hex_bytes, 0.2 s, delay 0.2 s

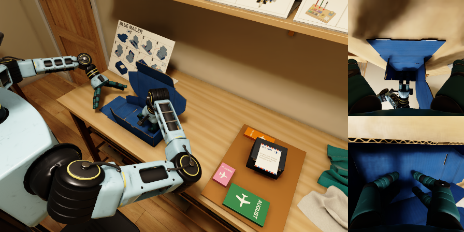R -106 711 634, -25 94 24, -77 -34 54, 26, tips 18 -21 131, 19 21 131, -19 21 131, -19 -21 131. L -304 696 786, 57 71 -42, 59 1 80, 112, tips 18 93 114, 19 -94 113, -19 -95 113, -19 94 113. Base. Camera 743, 1 72 69, 100 -2 0

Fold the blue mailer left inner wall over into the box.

8067F481180F811808C528008008008008008008008008008008008007FB7F981C800800800000800800800800800800800800800800800800800800800
